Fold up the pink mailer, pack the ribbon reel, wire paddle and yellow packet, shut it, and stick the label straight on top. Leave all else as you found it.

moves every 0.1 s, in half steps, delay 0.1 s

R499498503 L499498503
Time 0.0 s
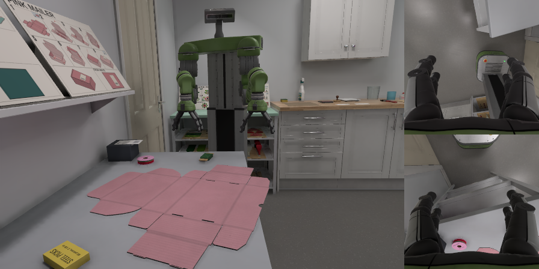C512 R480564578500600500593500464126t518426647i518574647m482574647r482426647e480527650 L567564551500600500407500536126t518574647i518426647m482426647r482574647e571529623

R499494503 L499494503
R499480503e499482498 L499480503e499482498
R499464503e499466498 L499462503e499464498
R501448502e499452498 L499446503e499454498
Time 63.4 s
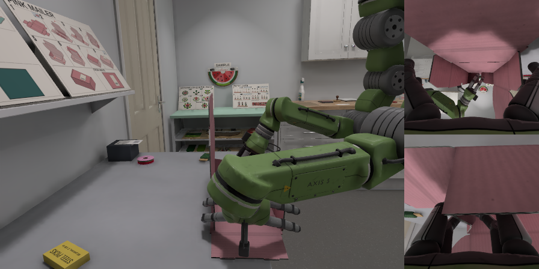C512 R532580456446584503494500400000t518497646i518509646m482505646r482493646e640545466 L528579382517565574402500522126t518600627i518398629m482398629r482602629e590527355

Ri498465477m498469479r498531481 L503500521
Ri498465477m498469479r498531481
Ri498465477m498468479r498531481
Ri498465477m498468479r498531481
Ri498465477m498469479r498531481 Lr500501500
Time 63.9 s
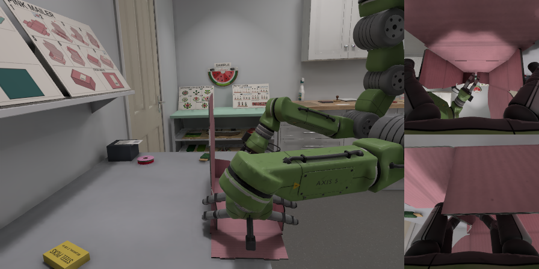C512 R532580456446584503494500400000t518497646i518509646m482505646r482493645e640545466 L528579385511565575401500515126t518600627i518398629m482398629r482602629e596531357

Ri498465477m498469479r498531481 Lr500501500
Ri498465477m498469479r498531481 L502502503r500499500
Ri498465476m498468479r498531481
Ri498465476m498468479r498531481
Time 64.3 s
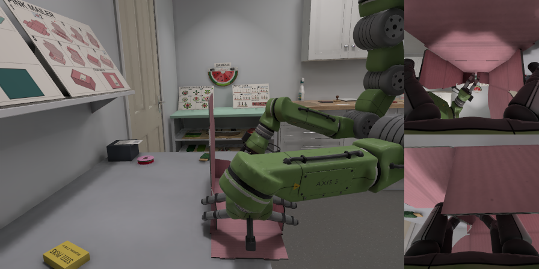C512 R532580456446584503494500400000t518497646i518509646m482505646r482493645e640545466 L528579385511564576401500515126t518600627i518398629m482398629r482604628e596531357

Ri498465477m498469479r498531481 L503500501
Ri498465477m498469479r498531481
Ri498465477m498469479r498531481 Lr500503498
Ri498465477m498468479r498531481
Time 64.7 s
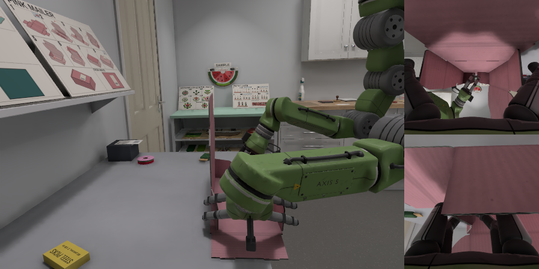C512 R532580456446584503494500400000t518497646i518509646m482505646r482493645e640545466 L529579385511565576401500515126t518600627i518398629m482398629r482600630e596531357

Ri498465477m498468479r498531481 Lt500497503i500503503m500504503r500498502
Ri498465477m498469479r498531481 Lt500489510i500512509m500512509r500487510
Ri498465477m498469479r498531481 Lt500479516i500522515m500522515r500477516
Ri498465476m498469479r498531481 Lt500477515i500524514m500524514r500474516
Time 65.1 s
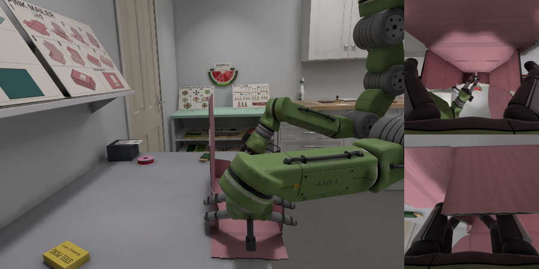C512 R532580456446584503494500400000t518497646i518509646m482505646r482493645e640545466 L529579385511565576401500515126t518594634i518405634m482404634r482597633e596531357

Ri498465476m498469479r498531481 Lt500484510i500517510m500518510
Ri498465476m498469479r498531481
Ri498465476m498468479r498531481 Li500504502m500507504r500488506
Ri498465476m498468479r498531481 Lm500506503r500488505
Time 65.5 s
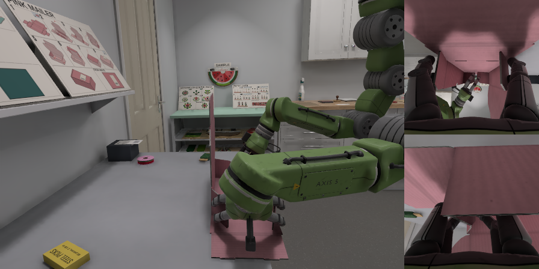C512 R532580456446584503494500400000t518497646i518509646m482505646r482493645e640545466 L528579385511564576401500515126t518574647i518425646m482423645r482582643e596531357

Ri498465476m498469479r498531481 Lm500506503r500487505
Rt502523486i498465476m498469479r498531481 Lm500505502r500488505
Ri498465476m498469479r498531481 Lr500489505
Ri498465476m498469479r498530481 L502500503r500491504
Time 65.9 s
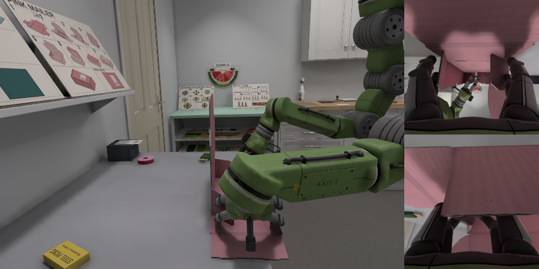C512 R532580456446584503494500400000t518497646i518509646m482505646r482493645e640545466 L529579385511564576401500515126t518574647i518426647m482427647r482575646e596531357

Ri498465476m498469479r498530481 L496492505500494500500t500494500i500506500m500499500r500498501
Ri498465476m498469479r498530481 L488478507500484500500t500489500i500511500r500500499
Ri498465476m498469479r498530481 L487476510500484500500t500489499i500511499m500499499r500501499
Ri498465476m498469479r498531481 L495486512t500496500i500499500m500503501r500498500
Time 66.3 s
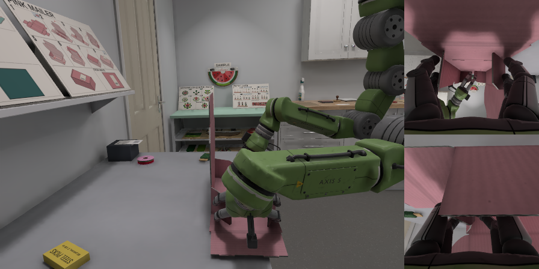C512 R532580456446584503494500400000t518496646i518509646m482505645r482493645e640545466 L527577386506564576400500508114t518565647i518435647m482425647r482573647e597532357

Ri498465476m498469479r498531481 L500498516500498500500t500499502i500506503m500515504r500486504
Ri498465476m498469479r498531481 L502500520t500490504i500523505m500531507r500470507
Ri498465476m498469479r498531481 L502502529t500477503i500541502m500547505r500455505
Ri498465476m498469479r498531481 L503502542t500483502i500529501m500535504r500466503
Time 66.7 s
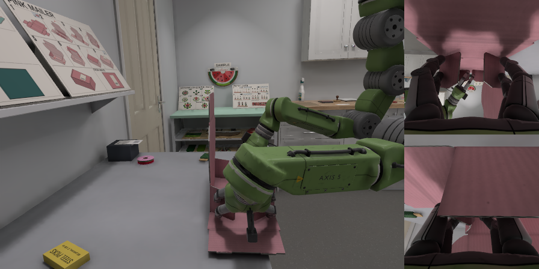C512 R532580456446584503494500400000t518496646i518509646m482505645r482492645e640545466 L527576388505564576400500507092t518557650i518449651m482438650r482560651e598532358

Ri498465476m498469479r498531481 L505504554t500489499i500516498m500525499r500477498
Ri498465477m498469480r498531481 L508504562t500516496i500472496m500478493r500521493
Ri498465477m498469480r498531482 L507504565t500517496m500468492r500529492
Ri498465477m498469479r498531481 L506502563m500465491r500534492
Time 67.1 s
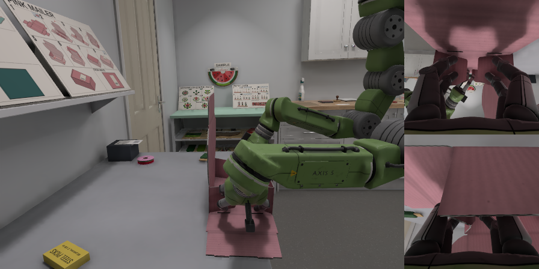C512 R532580456446584503494500400000t519496646i518509646m482505646r482492645e640545466 L527577399505564576400500506078t518551649i518457650m482457650r482543650e600534362

Ri498465477m498469479r498531482 L506502559m500476492r500523493
Ri498465477m498469479r498531482 L506500556m500485494r500515495
Ri498465477m498469479r498531481 L505500550m500491496r500509496
Ri498465477m498469479r498532480 L505500541m500492497r500508497
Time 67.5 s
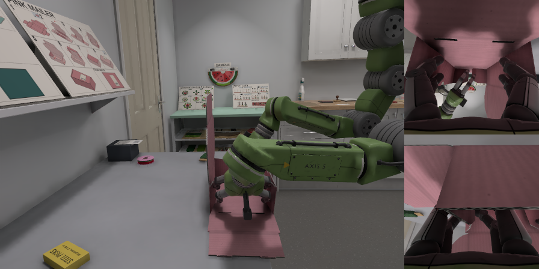C512 R532579456446584504494500400000t519496646i518509646m482505646r482492646e639545466 L528577409505564576400500506103t518560647i518440647m482435644r482565644e601535366

Ri498465477m498469479r498532480 L502502520m500492498r500507498
Ri498466477m498469479r498532480 L502502495m500492499
Ri498466478m498469480r498532481 L500500463m500492499r500507499
Ri498466478m498469480r498532481 L497498430m500493499
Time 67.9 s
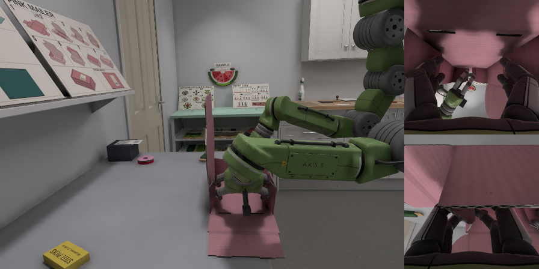C512 R532579457447584503494500400000t519496646i518509646m482505646r482492646e639545466 L528577411505564577400500506104t518560647i518440647m482437645r482563645e602535367

Ri498465477m498469479r498531481 L493494407m500494499r500506499
Ri498465477m498469479r498531481 L493490398m500497500r500502500
Ri498465477m498469479r498531481 L493480394m500500501r500500501
Ri498465477m498469479r498531481 L494470388m500502501r500497501
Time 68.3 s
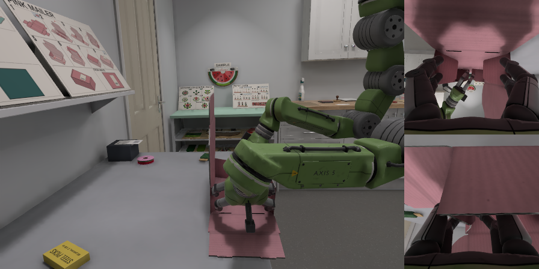C512 R532580456446584503494500400000t519496646i518509646m482505646r482492646e639545466 L527576393505564577400500506104t518560647i518440647m482432645r482568644e600534361

Ri498465477m498469479r498531481 L495472413m500507502r500493502
Ri498465477m498469479r498531481 L499486457m500507501r500493501
Ri498465477m498469479r498531481 Lr500495501
Ri498465477m498469479r498531481 L502498503
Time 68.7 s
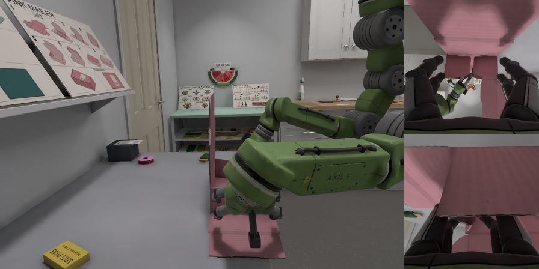C512 R532580456446584503494500400000t519496646i518509646m482505646r482492646e640545466 L526572378505564577400500506104t518560647i518440647m482438646r482562646e596529354

Ri498465477m498469479r498531481
Ri498465477m498469479r498531481
Ri498465477m498469479r498531481
Ri498465477m498469479r498531481 L503500498499496498500i500502500m500504500r500496500
R502510503501500502500i498465477m498469479r498531481 L513502479500480479500t500494500i500508500m500510500r500491500
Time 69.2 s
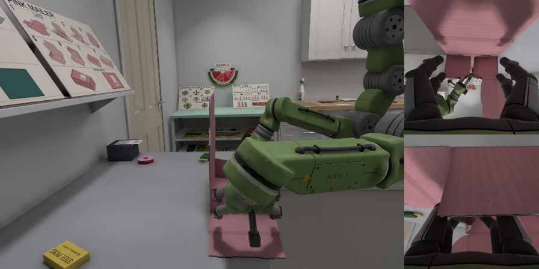C512 R532580456446584503494500400000t519496646i518509646m482505646r482492646e640545466 L526572378505564576400500506104t518560647i518440647m482439646r482560646e596529354

R504510507500500504500i498465477m498469479r498531481 L526502457501462461500t500490500i500512500m500513500r500487500
R504510507501500506500i498465477m498469479r498531481 L533500445502454451500t500490500i500512500m500513500r500487500
R504510507500500504500i498465477m498469479r498531481 L536500443501452449500t500493500i500512500m500513500r500487500
R504510507i498465477m498469479r498531481 L537498444501452449500t500495500i500510500m500506500r500494500
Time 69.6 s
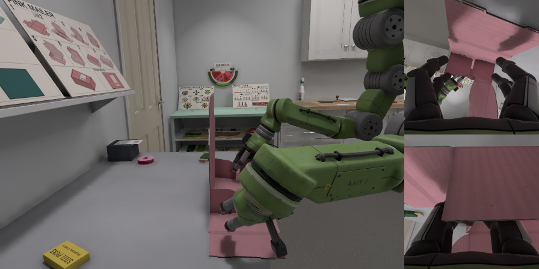C512 R532580457444583503494500400000t519496646i518509646m482505646r482493646e641545467 L530572371502563578404522485084t518551647i518451647m482452646r482548646e600528352

Ri498465477m498469479r498531481 L540500445500452447500t500495500i500505500m500506500r500495500
Ri498465477m498469479r498531481 L540504445500452447500t500493500i500504500r500497500
R503510505i498465477m498469479r498531481 L540508445501450449500t500501500i500504500m500505500r500495500
Ri498465477m498469479r498531481 L538510446501450449500t500491499i500518497m500517498r500482498
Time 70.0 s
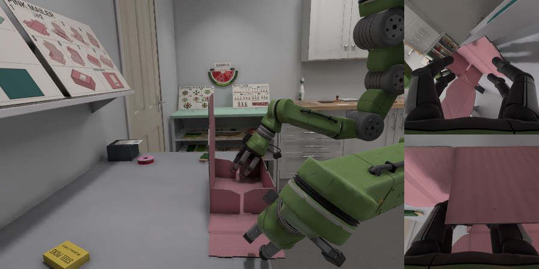C512 R532580457443582503494500400000t519496646i518509646m482505646r482493646e642545467 L537572359498562578429554455069t518544647i518459647m482460646r482541646e605526348

Ri498465477m498469479r498531481 L534510446501452449500t500496500i500501500m500500501r500499500
Ri498465477m498469479r498531481 L530518447500452447500t500491499i500508499m500507499r500492499
Ri498465477m498469479r498531481 L527534450501454449500t500501500i500492501m500492501r500508501
Ri498465477m498469479r498531481 L515562466501468465500t500501500
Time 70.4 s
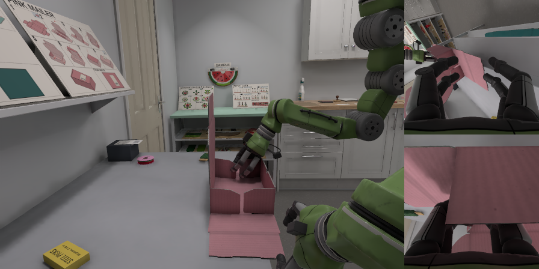C512 R532580457443582503494500400000t519496646i518509646m482505646r482493645e642545467 L544575348494563578472573438054t518538646i518467646m482467646r482533646e609523345

Ri498465477m498469479r498531481 L501588486501482481500r500507501
Ri498465477m498469479r498531481 L489604501
Ri498465477m498469479r498531481 L483598507497498499500
R503510505500500500500i498465478m498469480r498531482 L488564507i500499500
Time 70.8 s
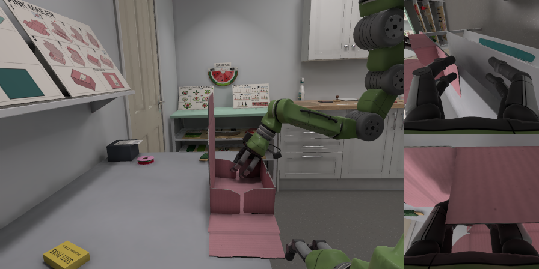C512 R532580457443582503494500400000t519496646i518509646m482505646r482493645e642545467 L545591343492563578496578437060t518538646i518462646m482462647r482538647e607528341

Ri498465478m498469480r498531482
Ri498465477m498469480r498531482
Ri498465477m498469480r498531482
Ri498465477m498469480r498531482
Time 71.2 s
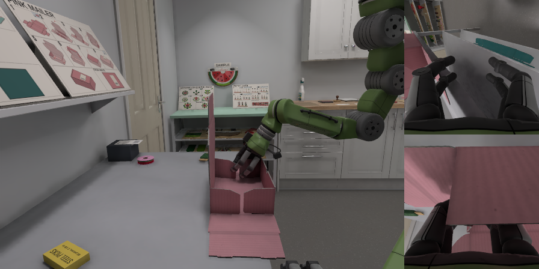C512 R532580457442582503494500400000t519496646i518509646m482505646r482493646e642545467 L544600344492563577495577436061t518539646i518461646m482462647r482538647e604530340

Ri498465477m498469480r498531482
Ri498465477m498469480r498531482
Ri498465477m498469480r498531482 L498498501
Ri498465477m498469480r498531482
Ri498465477m498469480r498531482
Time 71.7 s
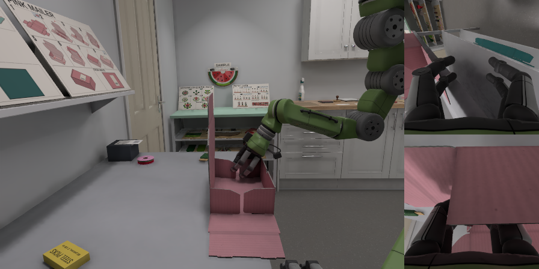C512 R532580457442582503494500400000t519496646i518509646m482505646r482493646e642545467 L543600343492564577495577436061t518539646i518461646m482461647r482538647e604530340

Ri498465477m498469480r498531482
Ri498465477m498469480r498531482
R504514502501500502500i498465477m498469480r498531482 L504498519502500499500
R504518502500500509500i498465477m498469480r498531482 L508500546
R505520504501500511500i498465477m498469480r498531482 L510478554
Ri498465477m498469480r498530482 L506436536498504497500
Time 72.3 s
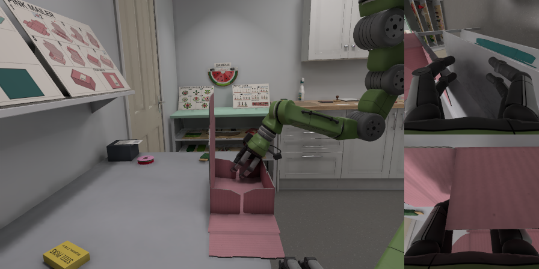C512 R532580457440580504494500400000t519496646i518509646m482505646r482493646e644546467 L544600347492563577496577436061t518539646i518461646m482461647r482539647e606531342

Ri498465477m498469480r498531482 L502406524499506494500m500496500
Ri498465477m498469480r498531481 L500402532498508492500m500493501
Ri498465477m498469480r498531481 L502412545499510494500m500493501
Ri498465477m498469480r498531481 L503422554499510494500m500494500
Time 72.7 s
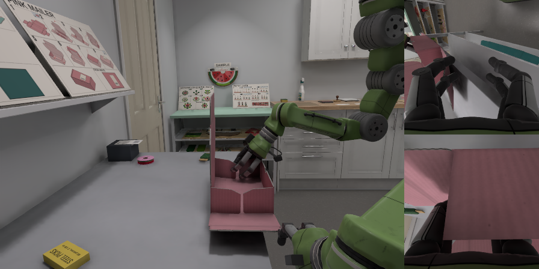C512 R532581457438578504494500400000t519496646i518509646m482505646r482492646e645546467 L545584353496564577496577436061t518539646i518461646m482464646r482539647e609527347

Ri498465477m498469480r498531481 L503434558499508494500m500495500
Ri498465477m498469480r498531481 L503444563
Rt501524485i498465477m498469480r498531481 L501466538492502498500
Ri499465477m498469480r498531481 L496496493482500501500
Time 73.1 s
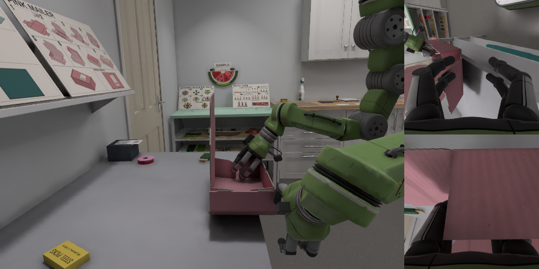C512 R532581457438578504494500400000t519496646i518509646m482505646r482492646e645546467 L545570364502565576496576435061t518539646i518461646m482459647r482539647e611521353

Ri499465477m498469480r498531481 L478524453472500504500m500501500
Ri499465477m499469480r498531482 L456544438469498506500
Ri499465477m499469480r498531482 L435542450472496507500m500501500
Ri499465477m499469480r499531481 L421526474481498504500m500501500
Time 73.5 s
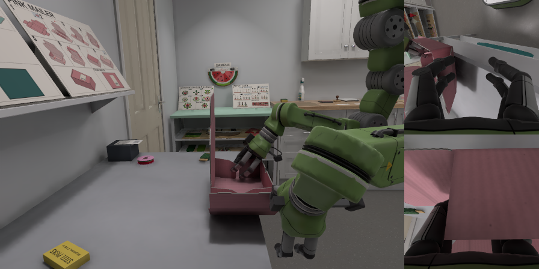C512 R532581458438578504494500400000t519496646i518509646m482505646r482492646e645546467 L541574358500576564495564424061t518539646i518461646m482459647r482539647e609522353

Ri499465477m499469480r499531481 L422498505496500500500
Ri499465477m499469480r499531481 L441472533511502496500m500501500
Ri499465477m499469480r499531481 L465458556525502495500
Ri499465477m499469480r499531481 L488454571532502496500
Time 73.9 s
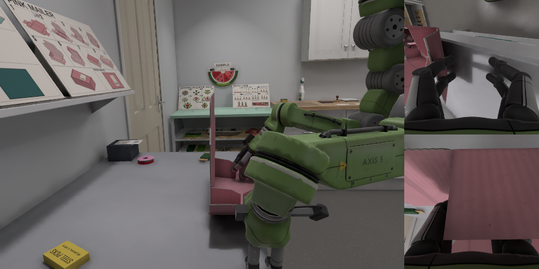C512 R532581457438578504494500400000t519496646i518509646m482505646r482492646e645546467 L527575357500579562495562421061t518539646i518462646m482460647r482539647e597520349

Ri499465477m499469480r499531482 L501464564527500499500e500500509
Ri499465477m499469480r499531482 L504480535i500499500
Rt500524485i499465477m499469480r499531481 L503494510
Ri499465477m499469480r499531481
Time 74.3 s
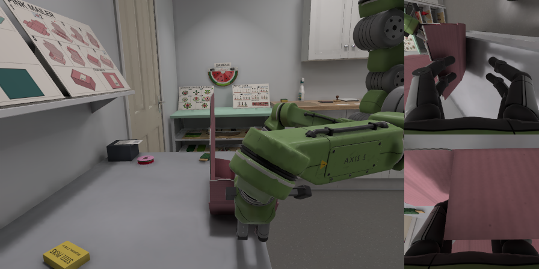C512 R532581458438578504494500400000t519496646i518509646m482505646r482492646e645547467 L525568368502567574496574433061t518539646i518462647m482461647r482539647e595518351

Ri499465477m499469480r499531482
Ri499465477m499469480r499531482
Ri499465477m499469480r499531481 Li500498500
Ri499465477m499469480r499531481
Ri499465477m499469480r499531482
Ri499465477m499469480r499531482
Rt501524485i499465477m499469480r499531482
Ri499465477m499469480r499531482
Ri499465477m499469480r499531482 L502498503502500499500
Ri499465477m499470480r499531482 L501492518504502500500
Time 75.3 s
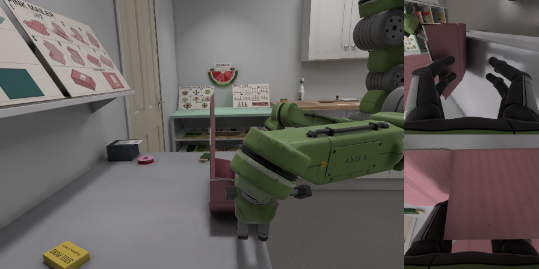C512 R532581458438578504494500400000t519496646i518509646m482505646r482492646e645547467 L525568368502567574496574433061t518539646i518461646m482461647r482539647e595518351

Ri499465477m499470480r499531482 L501486534506502499500
Ri499465477m499470480r499531481 L502482547505502497500
Ri499465477m499470480r499531481 L504480551i500498501
Ri499465477m499470480r499531482 L504480553499502498500
